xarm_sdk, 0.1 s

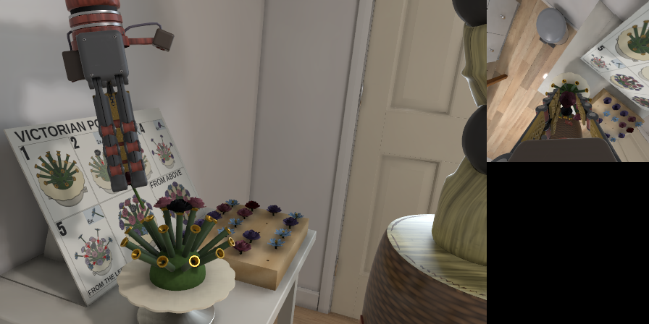R 586 150 235, -20 0 -98, 44 -90 -9, 35. Base. Camera 368 641 390, 11 -96 -25, -99 -14 7
arm.set_servo_cartesian([586.3, 150.4, 234.8, -175.0, 10.4, 26.9])
arm.set_gripper_position(223)
base.move(0.0, 0.0, 0.0)

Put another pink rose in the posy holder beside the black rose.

arm.set_servo_cartesian([582.0, 147.1, 223.1, -173.8, 10.6, 29.1])
arm.set_gripper_position(193)
base.move(0.0, 0.2, 0.0)
